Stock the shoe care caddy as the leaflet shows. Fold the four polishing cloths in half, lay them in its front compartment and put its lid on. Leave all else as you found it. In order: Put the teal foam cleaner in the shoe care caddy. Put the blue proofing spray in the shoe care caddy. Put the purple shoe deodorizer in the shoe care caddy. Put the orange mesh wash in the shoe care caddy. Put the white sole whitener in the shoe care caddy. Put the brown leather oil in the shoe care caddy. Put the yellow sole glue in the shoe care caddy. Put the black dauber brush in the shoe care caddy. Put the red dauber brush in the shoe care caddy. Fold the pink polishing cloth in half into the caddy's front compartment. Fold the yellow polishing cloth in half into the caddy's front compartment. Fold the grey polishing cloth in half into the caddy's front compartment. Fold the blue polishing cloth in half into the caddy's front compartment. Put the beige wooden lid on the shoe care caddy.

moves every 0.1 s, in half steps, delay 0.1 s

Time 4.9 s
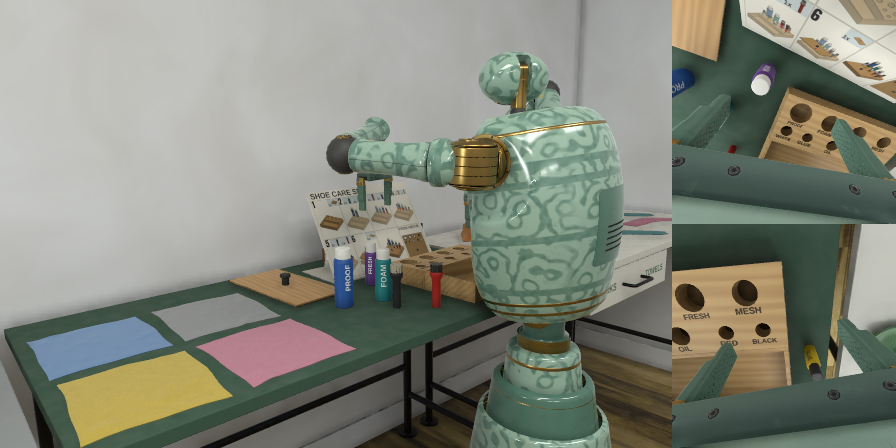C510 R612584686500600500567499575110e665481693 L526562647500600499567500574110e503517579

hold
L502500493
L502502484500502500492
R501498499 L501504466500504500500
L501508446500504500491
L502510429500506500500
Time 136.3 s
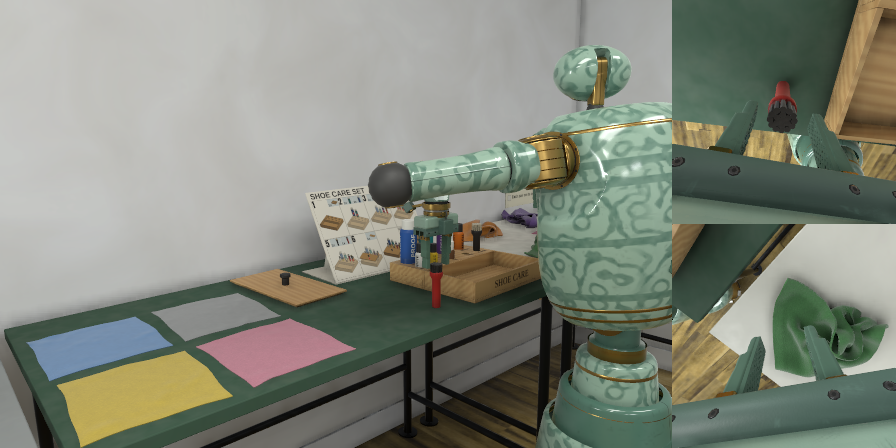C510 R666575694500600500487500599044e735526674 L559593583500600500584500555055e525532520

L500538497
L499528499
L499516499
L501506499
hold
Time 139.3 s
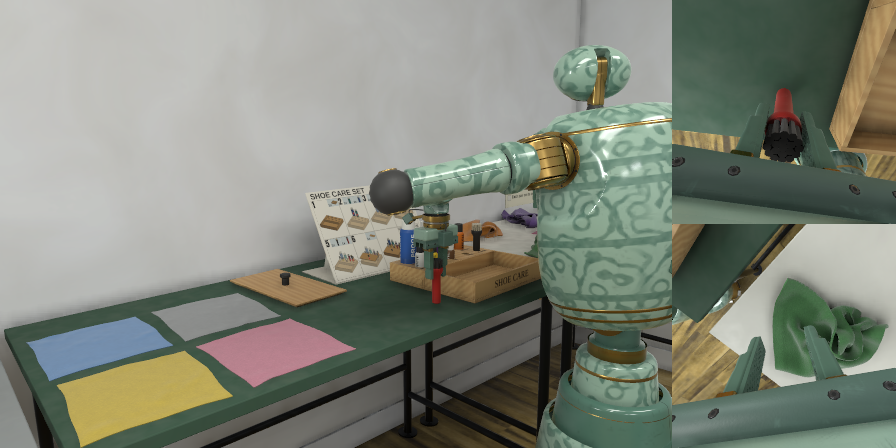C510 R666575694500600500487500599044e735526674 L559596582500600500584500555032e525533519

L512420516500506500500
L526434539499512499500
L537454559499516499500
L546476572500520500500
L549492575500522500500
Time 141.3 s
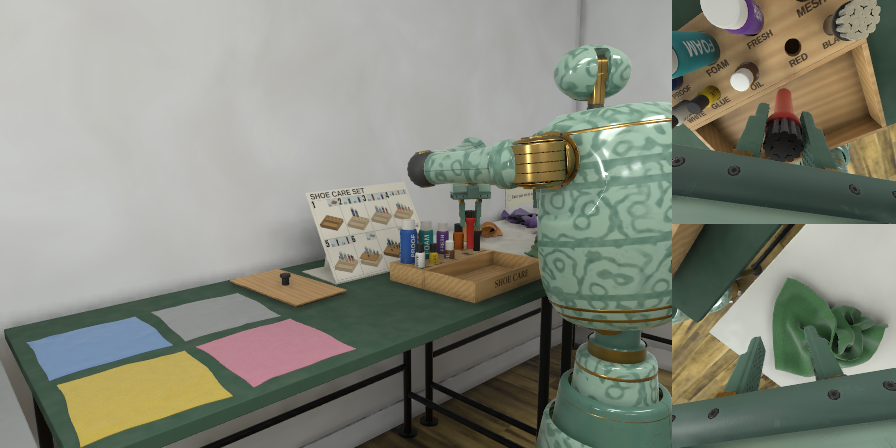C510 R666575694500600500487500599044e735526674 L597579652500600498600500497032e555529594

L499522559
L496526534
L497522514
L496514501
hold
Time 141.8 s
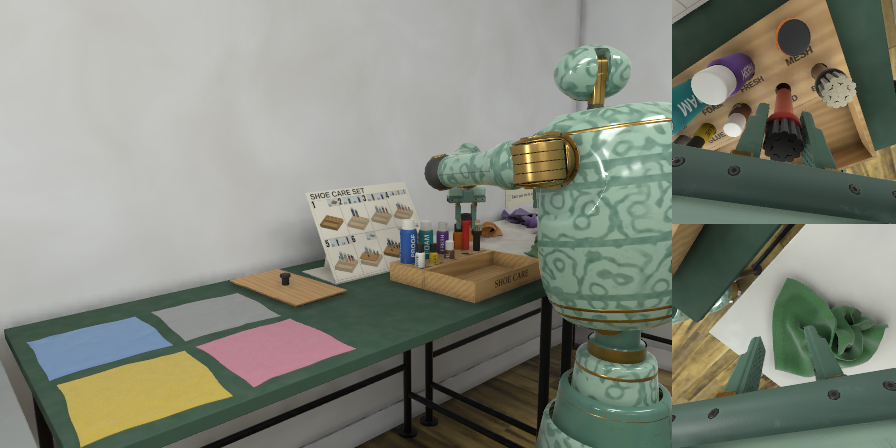C510 R666575694500600500486500599044e735526674 L597583665500600500600500496032e566532600

hold
hold
L500500500
L500502500
L500504500
L499508499
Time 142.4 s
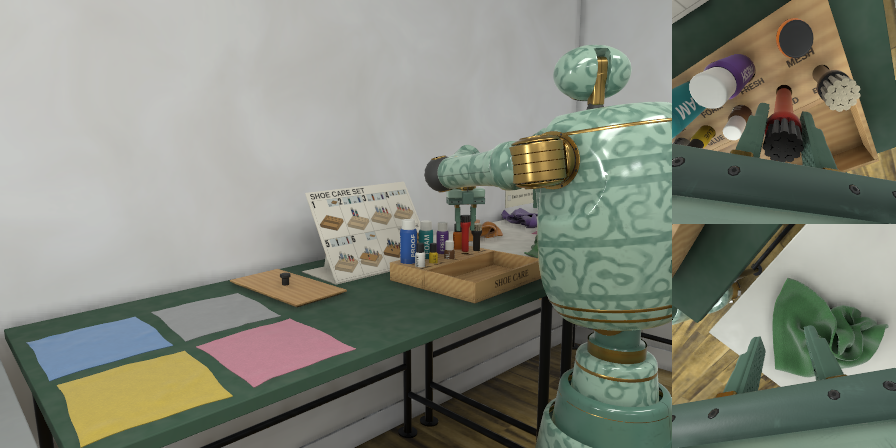C510 R666575694500600500487500599044e735526674 L597585665500600500600500496032e566533600

L500510497
L501510499
L500510500
L500512500
L500512497
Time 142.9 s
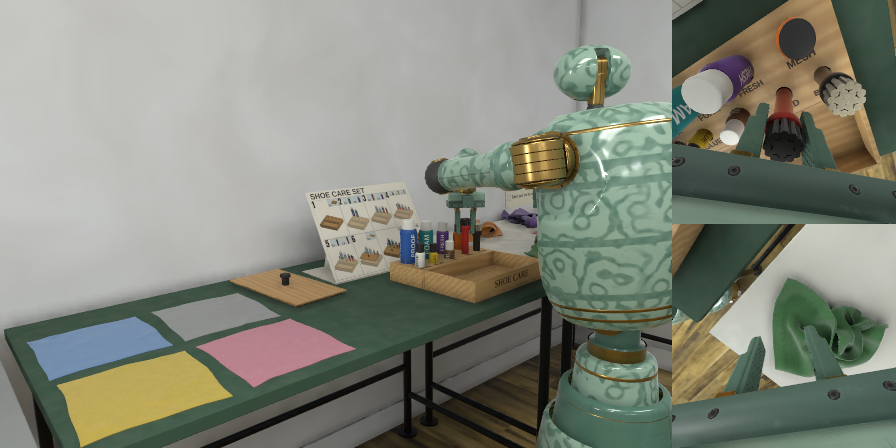C510 R666575694500600500487500599044e735526674 L597587665500600500600500496032e566534600

L500510497
L500510500
L500510500
L501510499
L501510499
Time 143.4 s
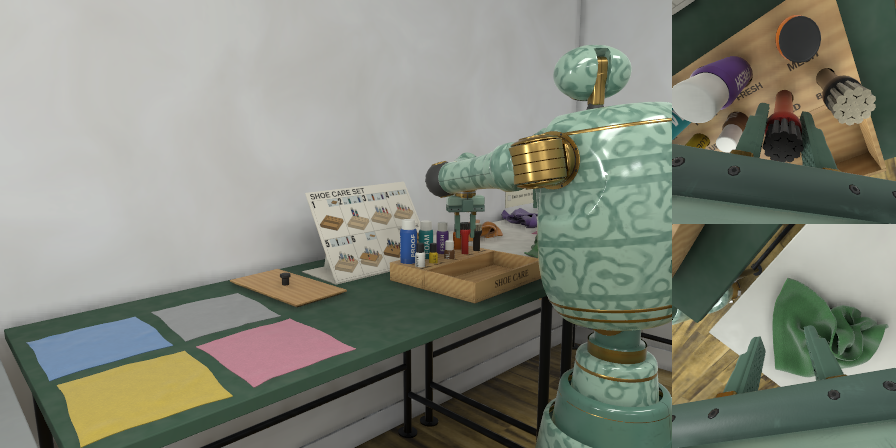C510 R666575694500600500487500599044e735526674 L597590665500600500600500496032e566536600

L499510499
L499512499
L500512500
L501510499
L500498497
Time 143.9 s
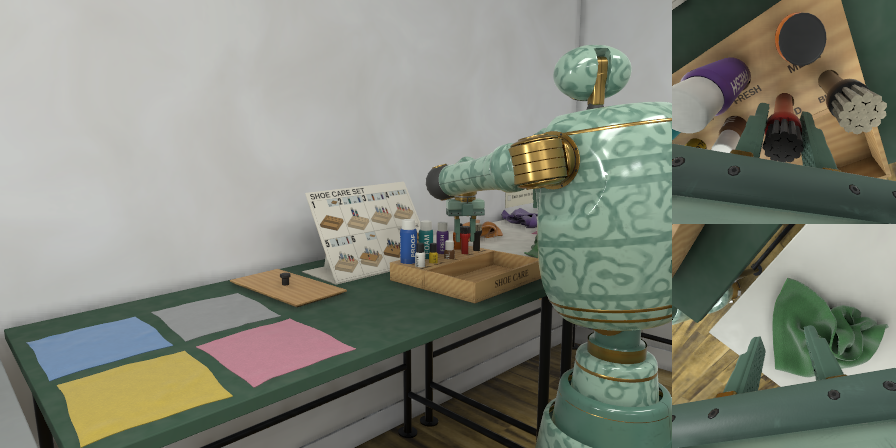C510 R666575694500600500487500599044e735526674 L597593665500600500600500496032e567538600

L499498499
hold
hold
hold
hold
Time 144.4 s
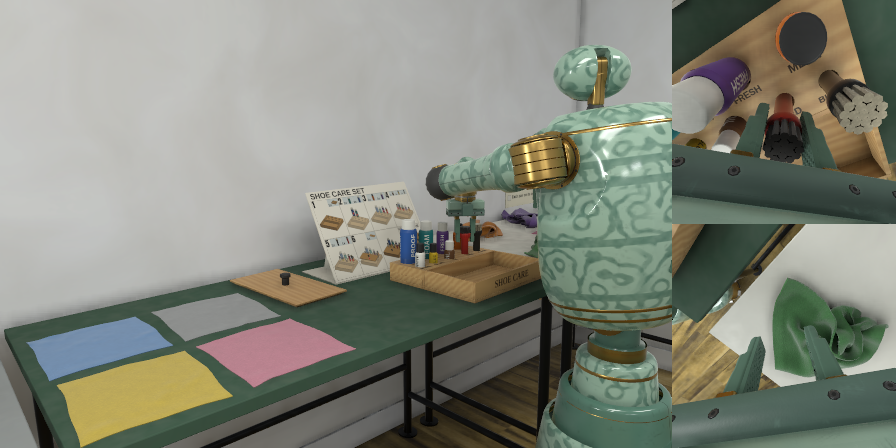C510 R666575694500600500487500599044e735526674 L597593665501600500600499496032e566538600

L500498500500500500512
hold
hold
hold
hold
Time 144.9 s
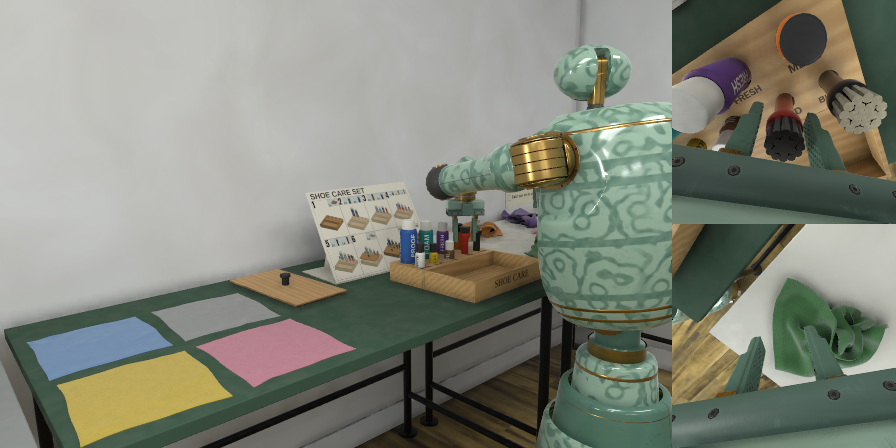C510 R666575694500600500487500599044e735526674 L597593665501600500600499496044e566538600

hold
hold
L501500499
hold
hold
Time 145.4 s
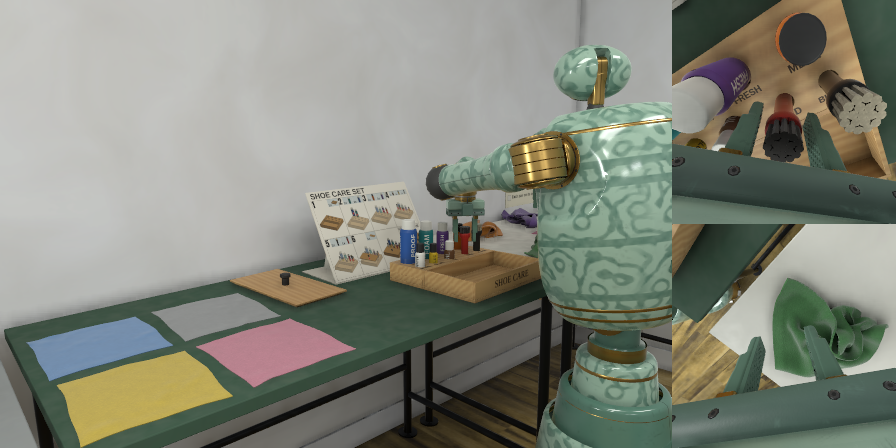C510 R666575694500600500487500599044e735526674 L597593665501600500600499496044e566538600

R494498494500498500500 L500490500
R488498487500496500500 L500478500
R475500477500492500500 L501458499
R464500465500490500503 L500440497
R454498458500488500500 L499426496500502500500
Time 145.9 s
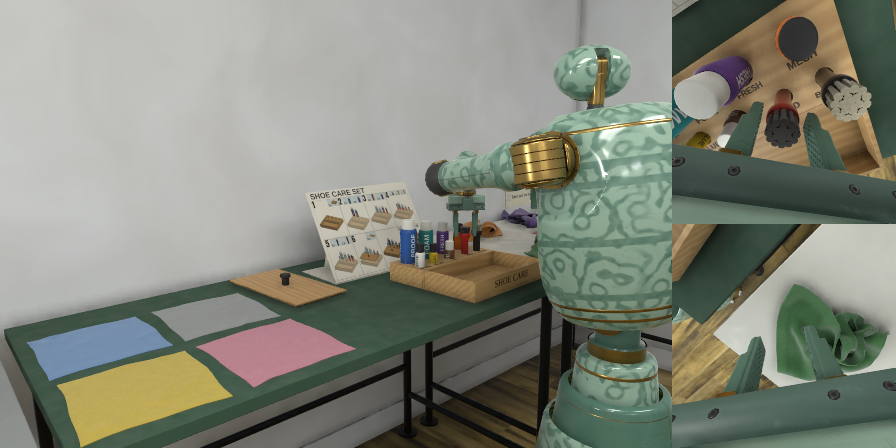C510 R661575690500600500482500598044e732526676 L597585665500600500600500496044e565533600

R447498454500486500500 L496422487500506500500
R445498451500484500500 L489442469500516500500
R445498448500484500500 L483470453499528501503
R445498448500484500500 L480492444499532501500
R445498451500484500500 L480500442499534499500
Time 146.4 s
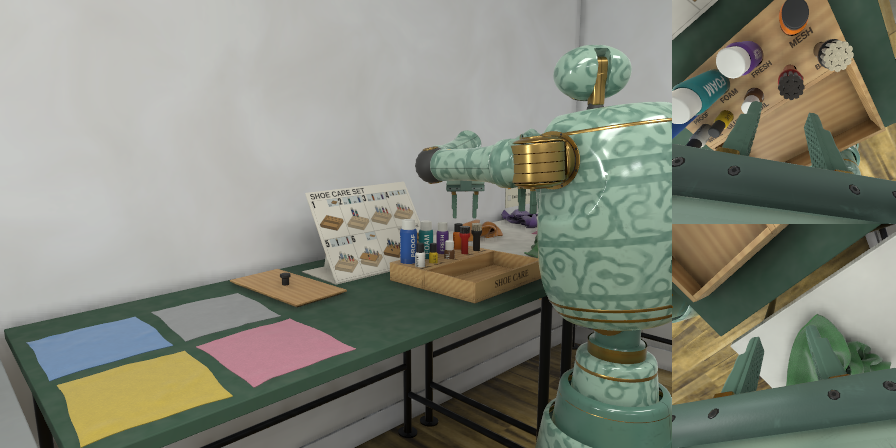C510 R648575678500600500470500595047e721527680 L595573658500600500598500482047e559527597

R445498451499484501500 L480502442499534499500
R443498449499484501500 L479502443499534501500
R446500449500484500500 L480502444499534501500
R446500449500484500503 L482502443497534500500
R445498451499484501500 L482502443499532499500e466518461
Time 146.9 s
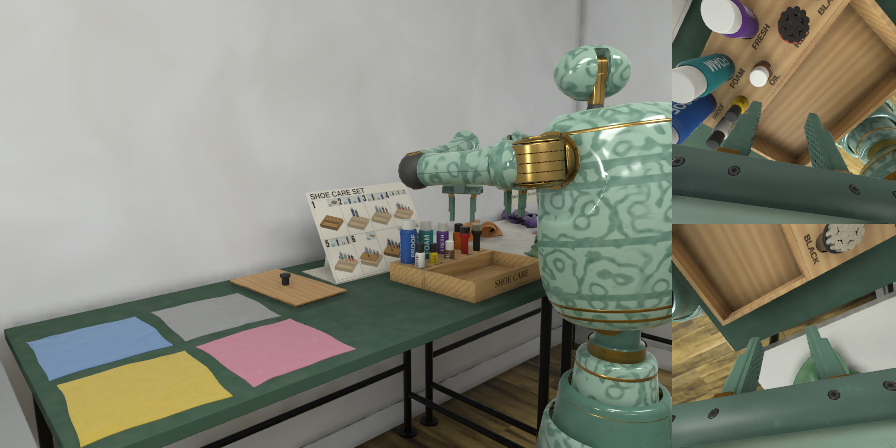C510 R634575665501600500456500590047e705526683 L589574643500600500588500453047e547529587

R445498451499484501500 L480504444500532500500e467520460
R446498449501484501500 L480504444499532501500e467514460
R447498451501484501500 L482502443499532501503e470510460
R452498455500486500500 L481500449499530501500e474510461
R458498462499488501500 L485500456500526500500
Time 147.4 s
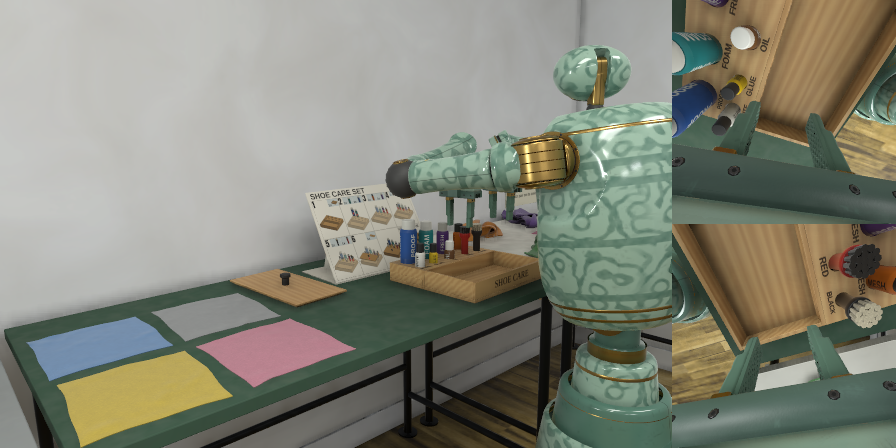C510 R619574652500600500443500582050e686526683 L584574629499600500571501429050e538533577

R471500472499492501500 L491502467499518499500
R482500484500494500500 L492500480497512500500
R492498491
R497498497 L500498497
hold
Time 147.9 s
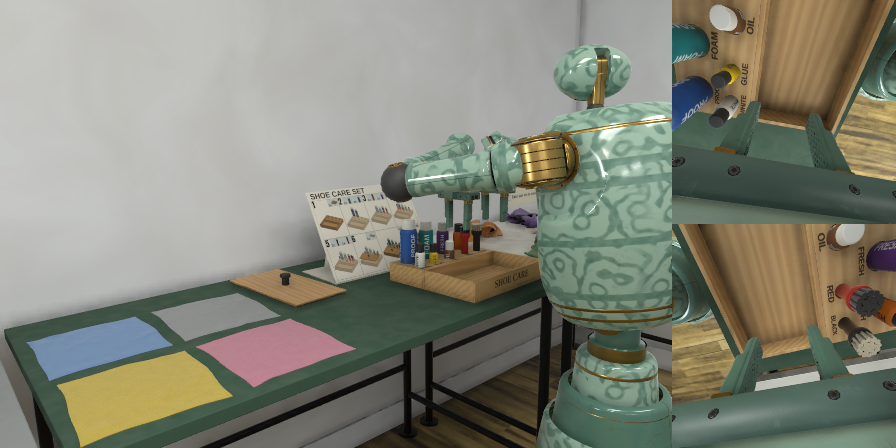C510 R613574647501600500438500579050e676526681 L582574623500600500561500421050e535534571

hold
hold
B500503500
B500507500
B500513500
B500518501
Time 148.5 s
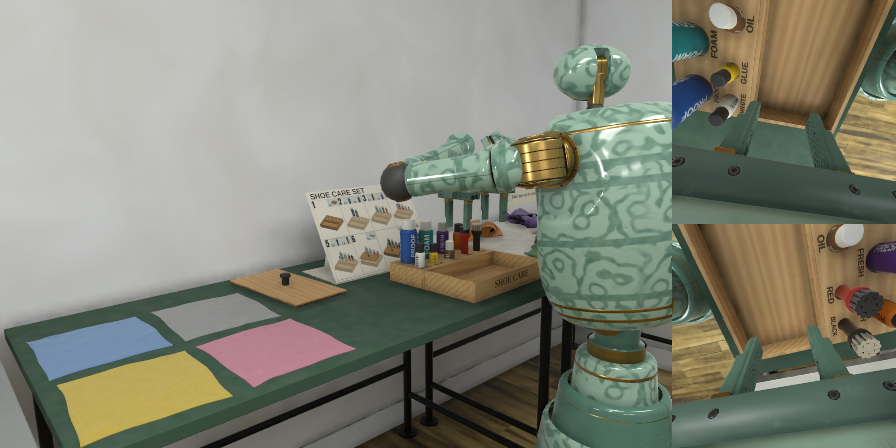C510 R613574647500600500439500579050e675526680 L581574622500600499561500421050e534534570

B500524501
B500529501
B499534501
B499538501
B500543501
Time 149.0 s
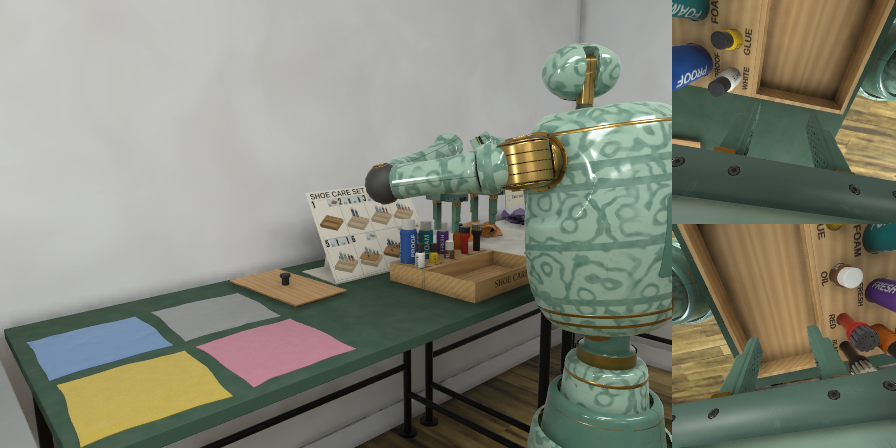C510 R602574638500600500438500579050e665526672 L571574614500600499562500421050e523534561

B500547501
B499551502
B499554502
B499557502
B500560501
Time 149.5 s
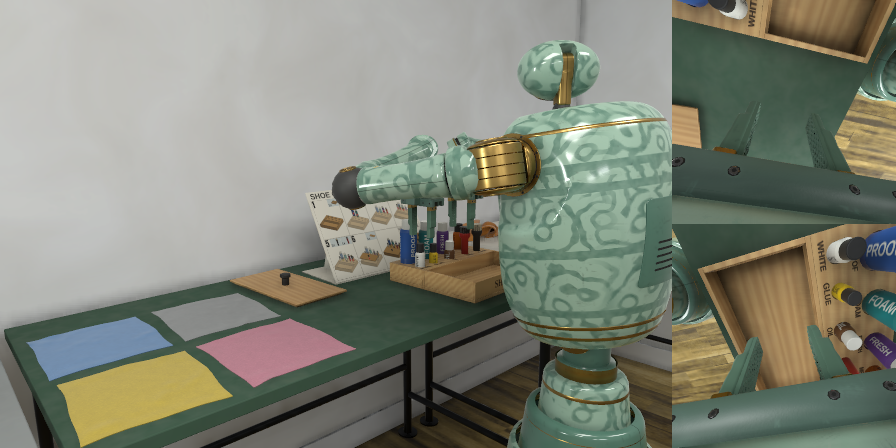C510 R582574622500600500438500578050e644526656 L551574597500600499562500422050e503534545

B500563501
B499565502
B499566502
B499566502
B499567502
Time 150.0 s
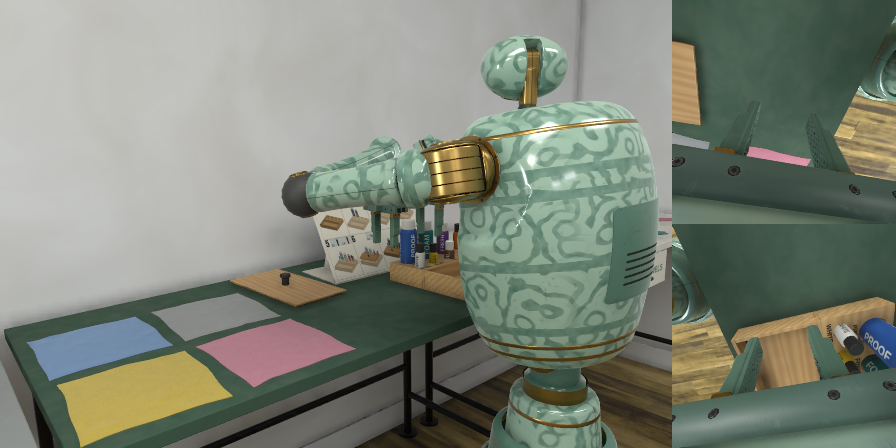C510 R555574601500600500437500578050e618526636 L524574576500600499563500422050e478534523

B499567502
B500567502
B500566502
B499565502
B499563502
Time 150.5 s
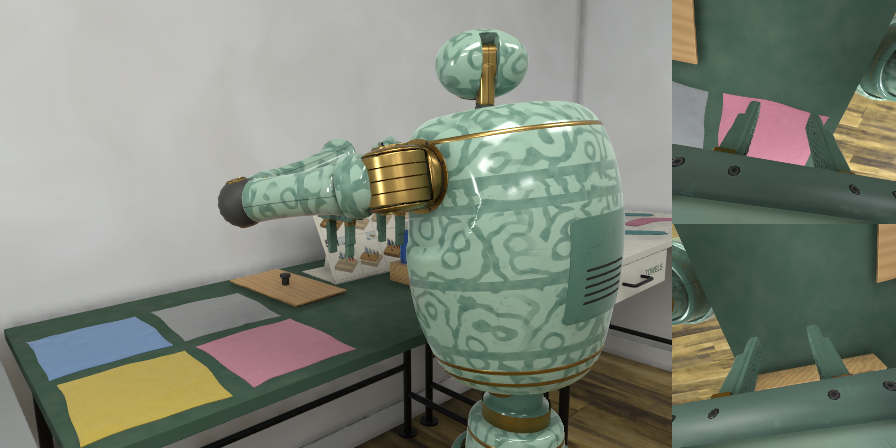C510 R527574578500600500437500578050e589526613 L496574553500600499563500423050e450534500

B499561502
B499558502
B500555502
B500552502
B500549501
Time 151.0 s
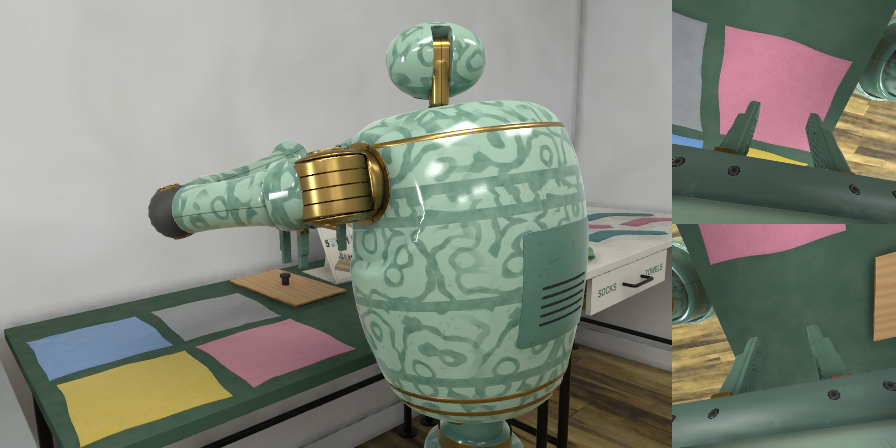C510 R502574557500600500436500577050e564526593 L472574532500600499564500423050e426534479

B499544501
B499540501
B499536501
B500531501
B500526501
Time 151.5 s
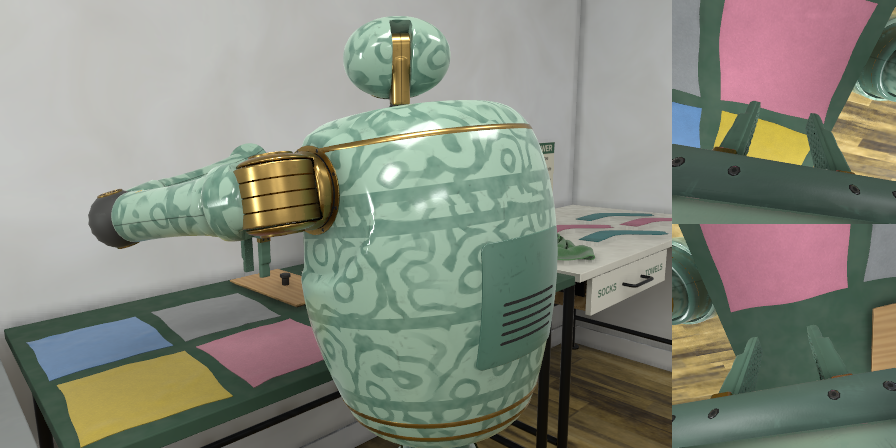C510 R484574542500600500436500577050e546526578 L454574517500600499564500423050e408534463

B500520501
B500515500
B500510500
hold
hold
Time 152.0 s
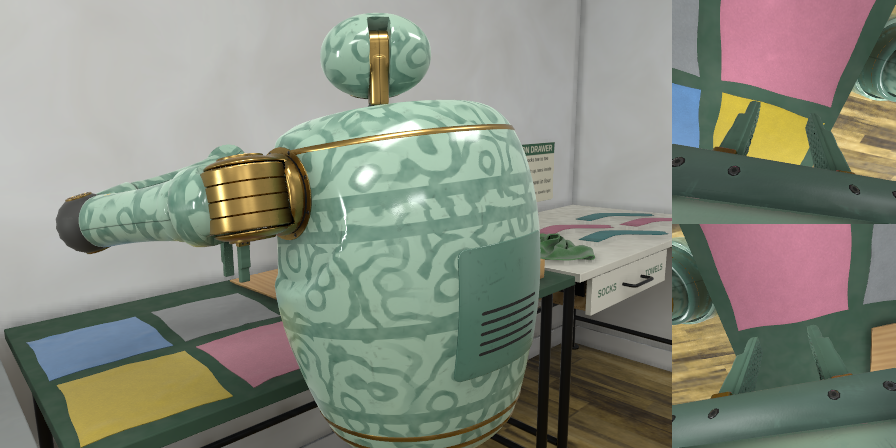C510 R476574536500600500436500577050e538526572 L446574510500600499564500423050e401534457

hold
hold
hold
R500506500 L500508500
R501518501 L500518500
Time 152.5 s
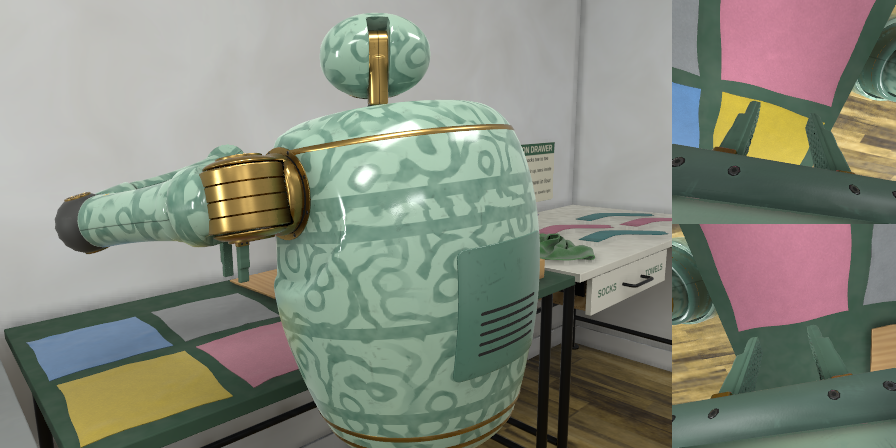C510 R476574536500600500436500577050e538526572 L446574510500600499564500423050e400534456

R500536503 L501534501
R500550503 L500550500
R501564504500502500500 L500564503500502500500
R501572504 L500572503e516566488
R500574506 L500576503e520570486
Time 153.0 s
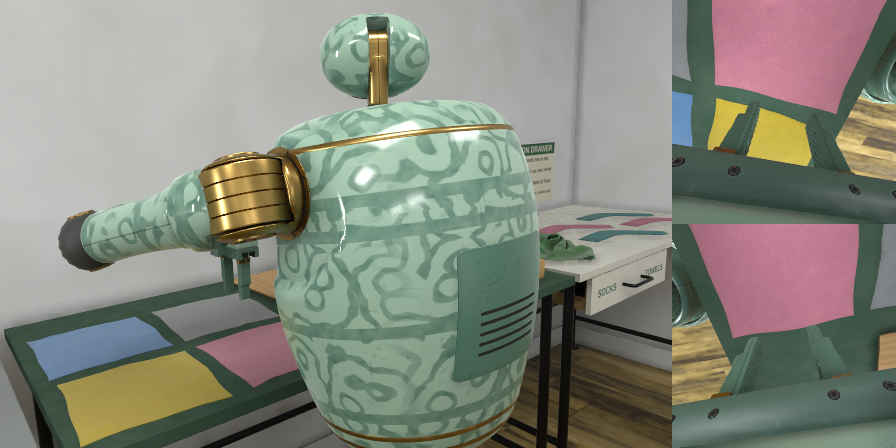C510 R477587537501600500436500577050e540537571 L446587511500600499564499423050e403546455

R500574506 L499576501
R500576506501502501500 L500576503
R501576504 L500576503501502501500
R501568504 L500568503
R501558504e509544483 L499558501
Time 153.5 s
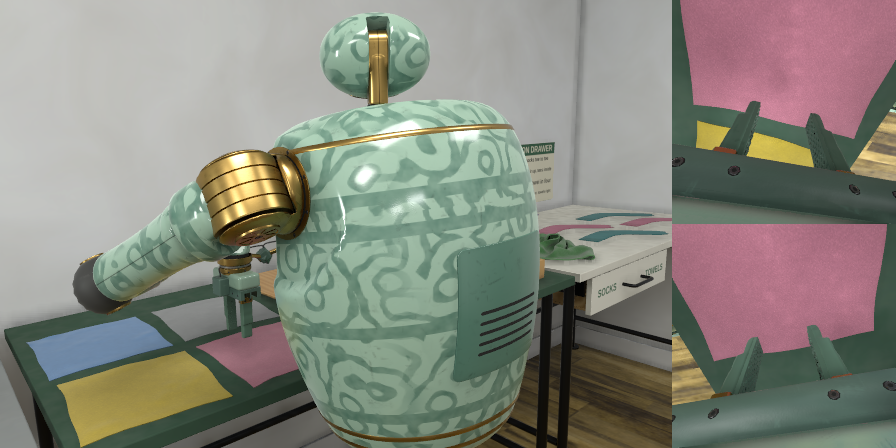C510 R477607538500600500437500577050e542550567 L446607512500600499563499422050e408561451

R500540503500502500500e507534487 L499540501
R501524501 L500524500
R500510500 L500510500
hold
hold
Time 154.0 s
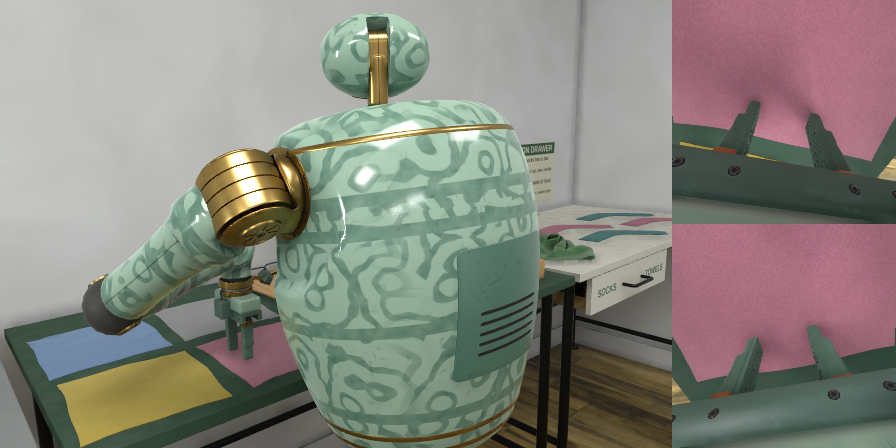C510 R477615539501600500437500578050e543555566 L446615512500600500563500422050e410565449

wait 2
R500500500 L500500500
R500504500 L500504500
R500510500 L501510499
R501510499 L501510499
R501510499 L500510500
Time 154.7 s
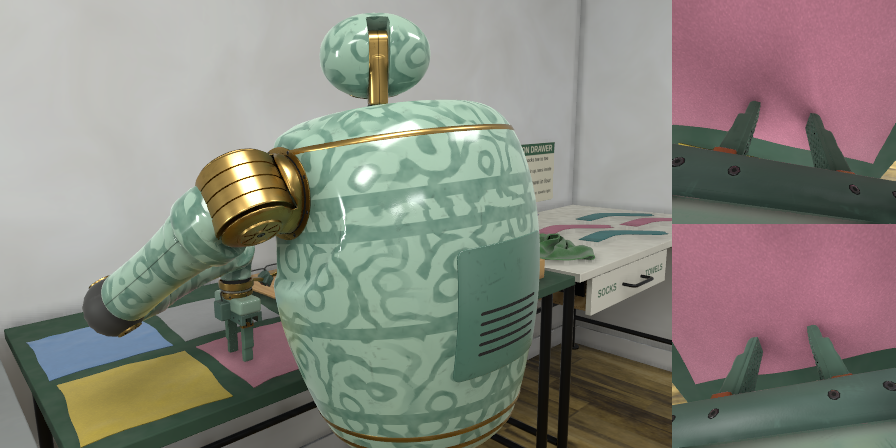C510 R477616539501600500437500578050e543556565 L446616512500600500563500422050e411566449

R500508500 L500508500
R500506500 L500508500500500500497
R500504500 L500506500500500500496
R500506500
L500504500
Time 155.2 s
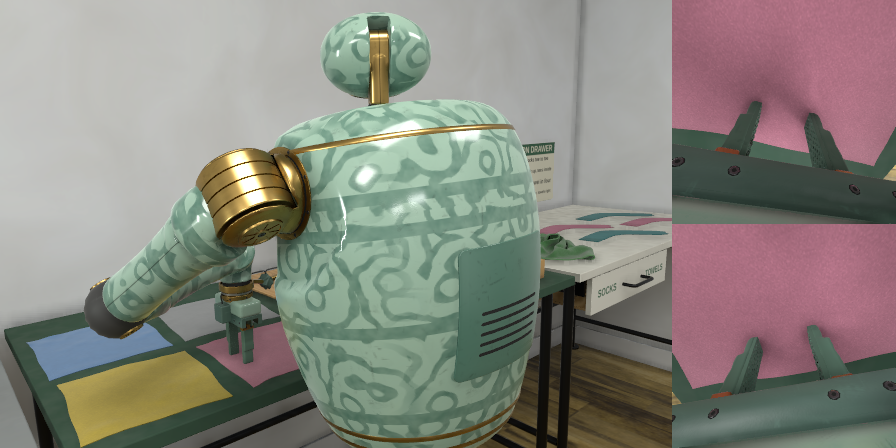C510 R477618539500600501437500578050e543557565 L446617512500600500563499422048e411566449

hold
R500504500
hold
L500504500500500500503
hold
hold
L500504500
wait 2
R500504500500500500494 L500504500500500500494
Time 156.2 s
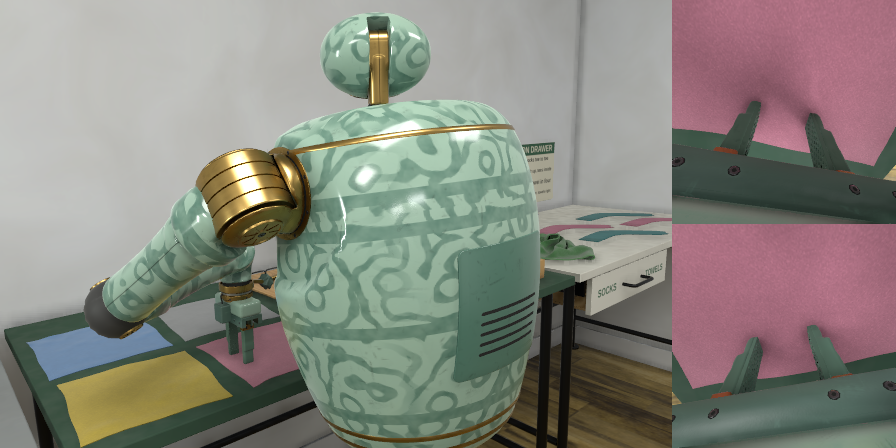C510 R477618539500600501437500578050e543557565 L446617512500600500563499422050e411566449

hold
hold
hold
R500504500500500500494 L500504500500500500494
hold
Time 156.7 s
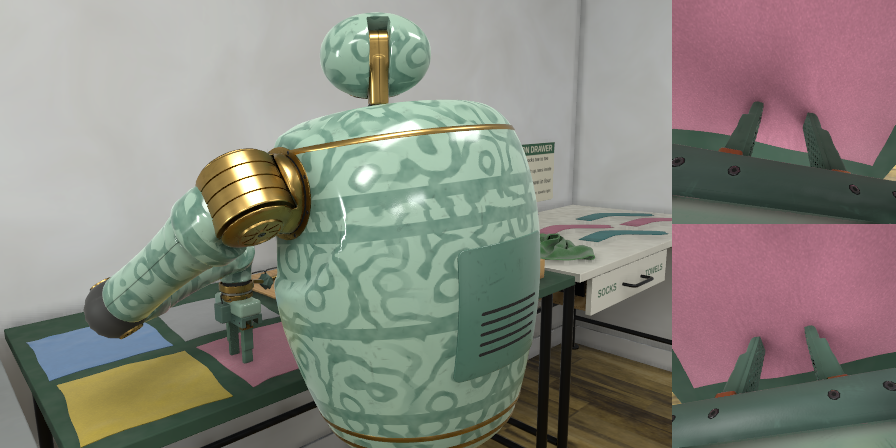C510 R477618539500600501437500578039e543557565 L446617512501600500563499422039e411566449

hold
hold
R500504500500500500494 L500504500500500500494
hold
hold
hold
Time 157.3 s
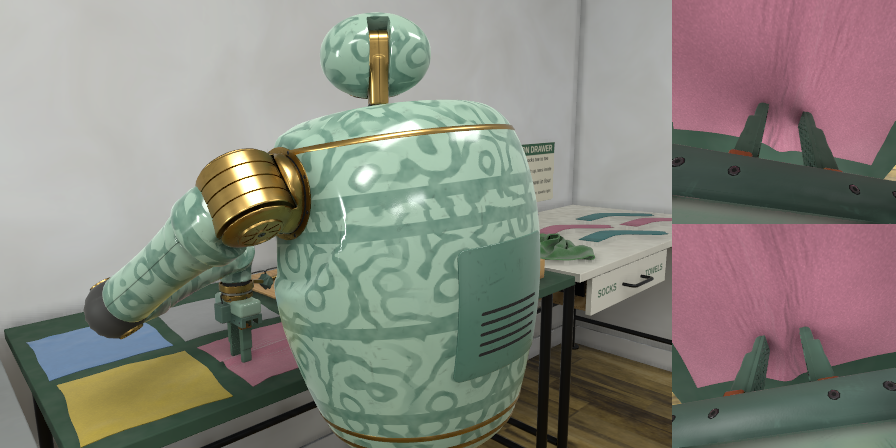C510 R477618539501600501437500578034e543557565 L446617512501600500563499422034e411566449

R500506500500500500495 L499506499500500500495
hold
R500504500 L499504499
hold
R500504500500500500493 L500504500499500501494
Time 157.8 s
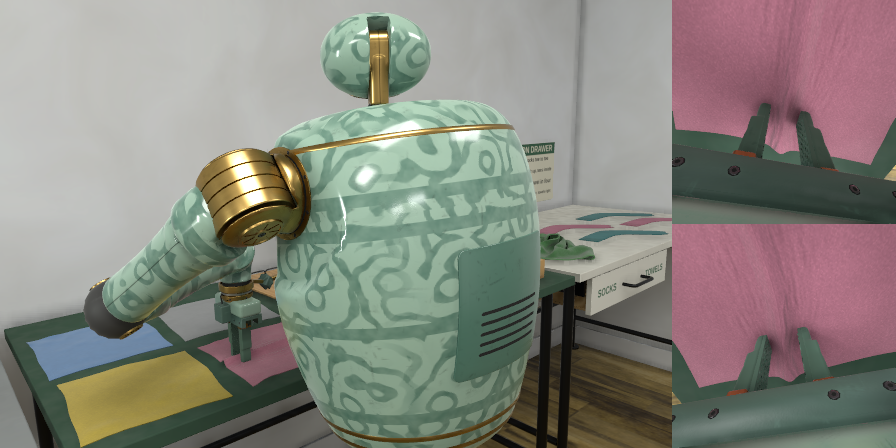C510 R477618539501600501437500578030e543557565 L446617512501600500563499422030e411566449

hold
L500506500
hold
R500504500500500500495 L499504499500500500494
hold
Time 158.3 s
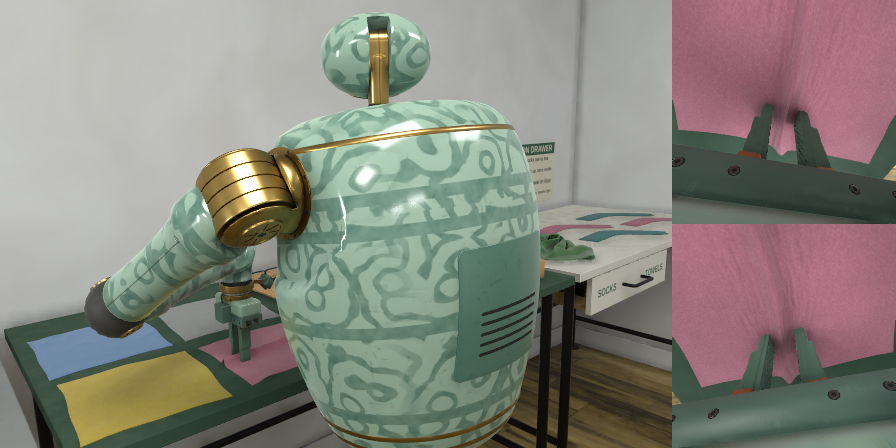C510 R477618539500600501437500578019e543557565 L446617512500600499563499422019e411566449

hold
hold
R501506501500500500494 L500506500500500500494
hold
R500504500 L499504499
hold
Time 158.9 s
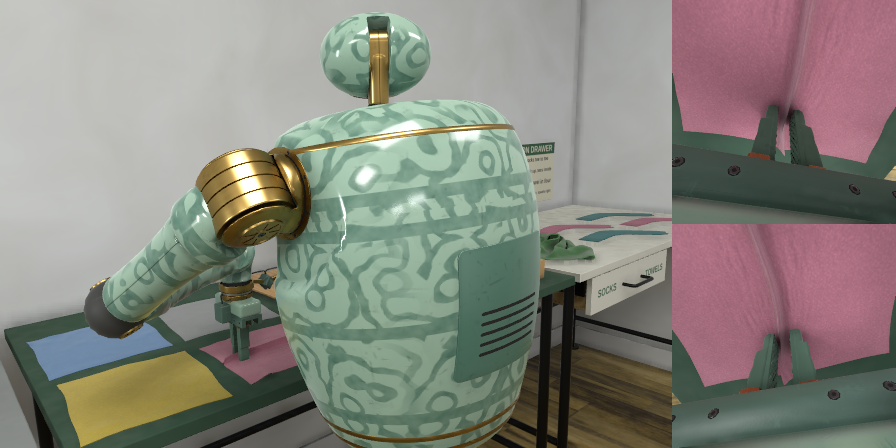C510 R477618539500600501437500578014e543557565 L446617512500600500563500422014e411566449

R500504500500500500495 L500504500500500500496
hold
L500506500
hold
R500506500500500500497 L499504499500500500496
hold
